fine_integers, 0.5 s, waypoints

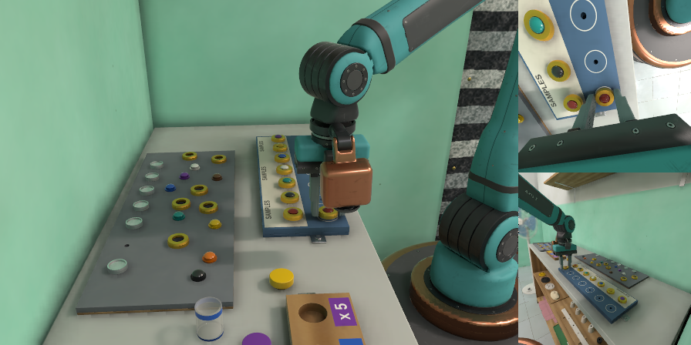R 397 255 33, 0 0 -100, -98 -18 0, 33. Camera 401 948 414, 14 -90 -42, -99 -15 -2
39711,25504,3347,24154,-20067,20,3306

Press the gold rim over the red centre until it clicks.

39678,25556,4360,24161,-20068,16,4136
